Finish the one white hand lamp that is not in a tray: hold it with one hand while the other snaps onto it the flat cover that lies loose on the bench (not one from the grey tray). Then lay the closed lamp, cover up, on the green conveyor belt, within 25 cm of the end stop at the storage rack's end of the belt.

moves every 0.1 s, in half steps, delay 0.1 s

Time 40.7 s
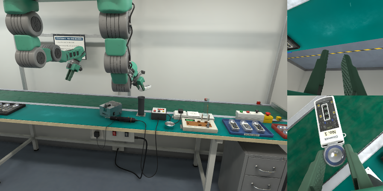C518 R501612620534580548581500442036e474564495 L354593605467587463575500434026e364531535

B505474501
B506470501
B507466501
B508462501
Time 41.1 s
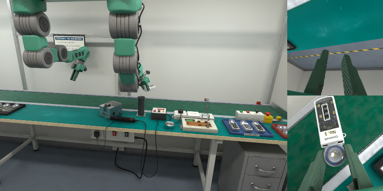C518 R511611620534580549582500442036e485564494 L365593604467587463575500434026e374531535

B508457501
B509453501
B510450501
B511446501
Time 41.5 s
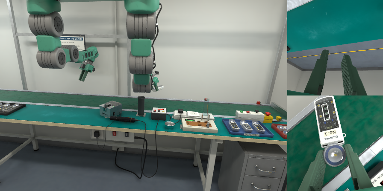C518 R529611619534580549582500442036e503564493 L383593603467587463575500434026e393531533

B512442502
B512439502
B512437502
B513434502
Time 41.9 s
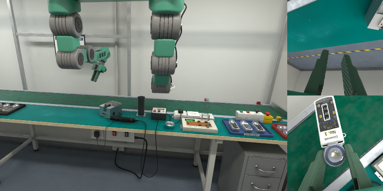C518 R557611617534580549582500443036e535564492 L411593601467587463575500434026e425531531

B514432502
B514430502
B514428502
B514428502
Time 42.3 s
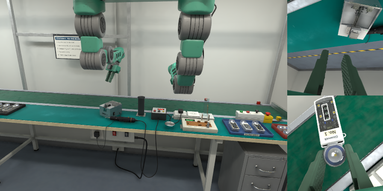C518 R583611616534580549582500443036e558564491 L437593599467587462576500435026e447531529

B515427502
B515426502
B515426501
B515426501
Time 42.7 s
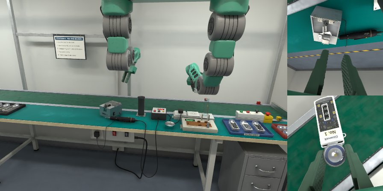C518 R614611615533580549583500444036e590564489 L468593597468587462576500435026e479531527

B514427502
B514429502
B514430502
B514431502
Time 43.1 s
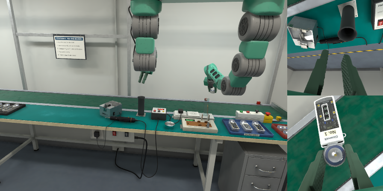C518 R646611614533580549583500444036e623564488 L500593595468587462576500436026e511531526

B513434502
B513435502
B512438502
B512441501
